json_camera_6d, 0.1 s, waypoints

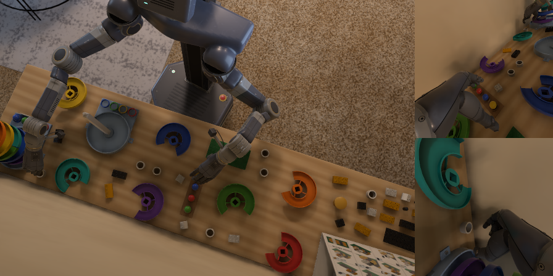R -758 123 1454, -57 29 77, 22 96 -19, 33, tips 15 14 124, 15 79 125, 6 44 74, -10 40 66, -21 39 60. L -21 115 1377, -24 9 97, 68 -70 23, 96, tips 15 12 123, 21 -106 124, 4 -106 125, -13 -107 122, -28 -104 102. Base. Camera 2250, 0 -21 -98
{"right": {"position": [-0.758, 0.123, 1.454], "rotation": [0.787, -0.065, 0.613, 0.225, 0.956, -0.187], "gripper": 0.033, "thumb": [0.015, 0.014, 0.124], "index": [0.015, 0.079, 0.125], "middle": [0.006, 0.044, 0.074], "ring": [-0.010, 0.040, 0.066], "little": [-0.021, 0.039, 0.060]}, "left": {"position": [-0.021, 0.115, 1.377], "rotation": [-0.693, -0.713, -0.106, 0.679, -0.695, 0.235], "gripper": 0.096, "thumb": [0.015, 0.012, 0.123], "index": [0.021, -0.106, 0.124], "middle": [0.004, -0.106, 0.125], "ring": [-0.013, -0.107, 0.122], "little": [-0.028, -0.104, 0.102]}, "base": [0.000, 0.000, 0.000]}

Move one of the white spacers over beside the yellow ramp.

{"right": {"position": [-0.773, 0.139, 1.455], "rotation": [0.746, -0.063, 0.663, 0.248, 0.951, -0.188], "gripper": 0.033, "thumb": [0.015, 0.012, 0.125], "index": [0.015, 0.079, 0.125], "middle": [0.006, 0.044, 0.073], "ring": [-0.010, 0.040, 0.066], "little": [-0.021, 0.039, 0.060]}, "left": {"position": [-0.022, 0.114, 1.376], "rotation": [-0.696, -0.711, -0.101, 0.678, -0.697, 0.234], "gripper": 0.096, "thumb": [0.015, 0.012, 0.123], "index": [0.021, -0.106, 0.124], "middle": [0.004, -0.106, 0.125], "ring": [-0.013, -0.107, 0.122], "little": [-0.028, -0.104, 0.102]}, "base": [0.000, 0.000, 0.000]}
